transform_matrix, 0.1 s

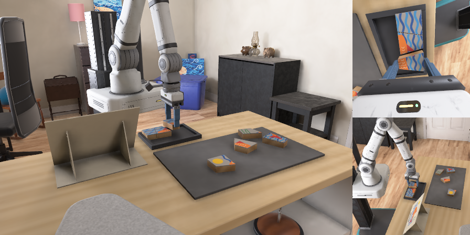R 396 14 836, 1 0 -100, -97 24 0, 68. Base. Camera 1161 -562 1179, -75 58 -33, 62 78 -3
matrix: -0.235 -0.972 0.005 0.396 -0.972 0.235 0.001 0.014 -0.002 -0.005 -1.000 0.836; gripper: 0.068
base: 0.000 0.000 0.000

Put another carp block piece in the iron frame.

matrix: -0.236 -0.972 0.005 0.396 -0.972 0.236 0.001 0.014 -0.002 -0.005 -1.000 0.831; gripper: 0.065
